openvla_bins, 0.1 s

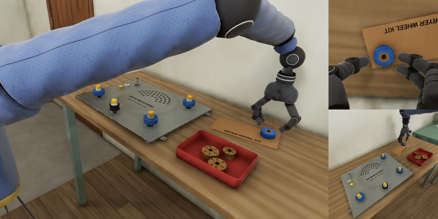R 416 59 885, -6 89 44, -72 -35 61, 60, tips 0 -42 168, 15 40 169, -15 41 169. Base. Camera 466, 6 -89 -45

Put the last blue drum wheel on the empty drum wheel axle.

128 131 130 128 128 128 100 128 128 128 128 128 128 128 128 128 128 128 128
